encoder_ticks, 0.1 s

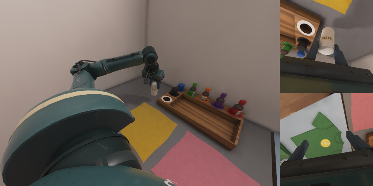R joints 124 64 -84 118 -58 113 -118, 320 -267 261, 0 0 -100, 0 100 0, 110. L joints 68 86 -54 117 77 -88 49, 429 431 128, 38 13 -92, -34 94 0, 42. Torso joints 278. Base. Camera 78 73 422, 45 68 -58, 83 -56 0
3457,2774,1089,3391,1391,3338,705,110,2819,3025,1434,3380,2922,1051,2610,42,278,0,0,2048

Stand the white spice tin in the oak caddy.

3456,2776,1088,3393,1390,3336,704,110,2840,2908,1436,3353,2885,1002,2623,36,279,0,0,2048
